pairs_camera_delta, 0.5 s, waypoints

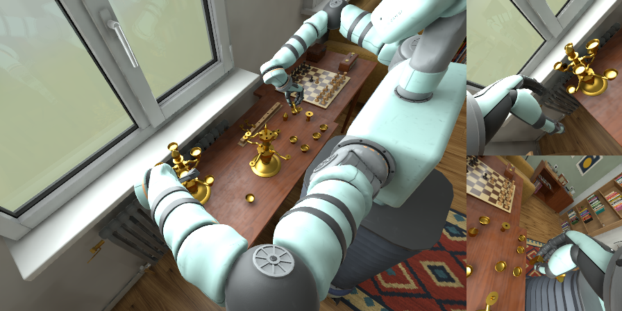R 252 -219 933, 13 63 76, 96 -28 7, 7, tips 12 28 104, 19 48 105, 5 47 106. L -189 114 620, 12 61 79, 76 46 -47, 70, tips 12 2 105, 20 -80 105, 5 -80 105. Base. Camera 909, -11 -61 -79

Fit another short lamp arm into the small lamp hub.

R: position x=-41 y=+54 z=-28 rotation rx=-5.5 ry=-27.0 rz=-36.2 grip=-7 thumb thumb_x=+1 thumb_y=+19 thumb_z=-8 index index_x=-2 index_y=-9 index_z=-3 middle middle_x=+0 middle_y=-10 middle_z=-6 | L: position x=+0 y=+0 z=+0 rotation rx=+0.1 ry=+0.0 rz=+0.0 grip=+1 thumb thumb_x=+0 thumb_y=+1 thumb_z=+0 index index_x=+0 index_y=+0 index_z=+0 middle middle_x=+0 middle_y=+0 middle_z=+0 | base forward=+0 left=+0 turn_left=+0.0
